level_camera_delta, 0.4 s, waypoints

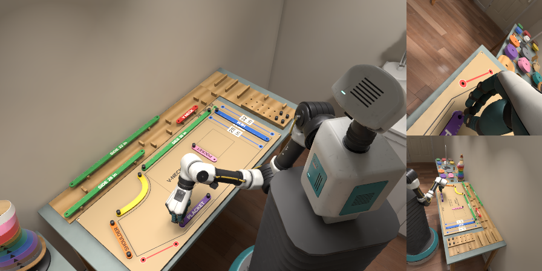R -79 1191 643, -2 100 -3, -49 -4 -87, 9, tips 15 35 125, 24 59 125, 7 58 126, -10 42 58, -22 41 53. Base. Camera 1248, 0 75 66, 100 0 0

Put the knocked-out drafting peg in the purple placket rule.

R499509502500500500491t500508498i499498500m500495498r500500500l500500500 B500500500
